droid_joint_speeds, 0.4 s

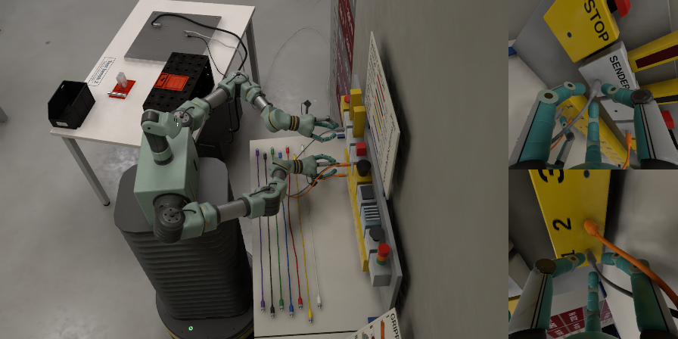R joints 70 -20 -116 59 25 -82 -13, 631 219 869, 94 17 -29, -33 47 -82, 29, tips 0 -22 147, 19 11 147, -19 11 146. L joints 69 57 -77 122 31 -77 -80, 631 273 1034, 94 0 -33, 33 0 94, 29, tips 0 22 146, 19 -11 147, -20 -11 147. Torso joints 363. Base. Camera 447 -1100 2553, -7 62 -78, 99 -2 -11

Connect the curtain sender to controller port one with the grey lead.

[0.07, 0.10, 0.15, 0.38, 0.18, -0.33, -0.04, 0.79, 0.000, 0.000, 0.000, 0.000, 0.000, 0.000, 0.000, 0.000, 0.000, 0.12, 0.03, 0.05, 0.19, 0.40, -0.36, 0.10, 0.80, 0.000, 0.000, 0.000, 0.000, 0.000, 0.000, 0.000, 0.000, 0.000, 0.000, 0.000, 0.000, 0.000]
